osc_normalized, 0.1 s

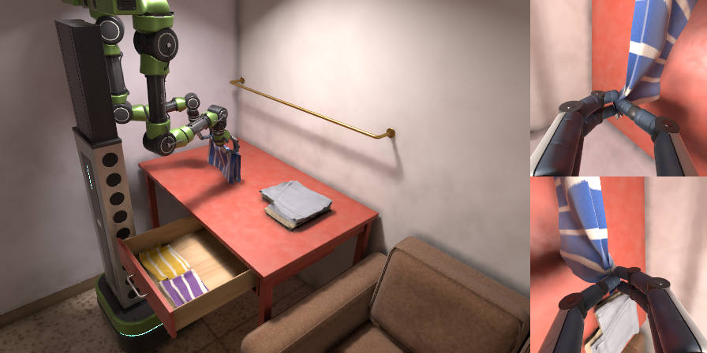R 489 -149 981, 69 -1 -73, 73 -4 69, 0, tips 0 -8 145, 12 2 146, -12 3 146. L 494 82 981, 69 -1 -73, -73 1 -69, 0, tips 0 6 141, 12 -7 144, -12 -8 144. Base. Camera -534 -1519 1747, 59 65 -47, 76 -65 4

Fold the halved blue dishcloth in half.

[-0.032, 0.000, -0.033, 0.000, 0.012, -0.001, 0.99, 0.000, 0.000, 0.000, 0.000, 0.000, 0.000, 0.000, 0.000, 0.000, -0.035, 0.002, -0.029, 0.001, 0.015, 0.001, 1.00, 0.000, 0.000, 0.000, 0.000, 0.000, 0.000, 0.000, 0.000, 0.000, 0.000, 0.000, 0.000]
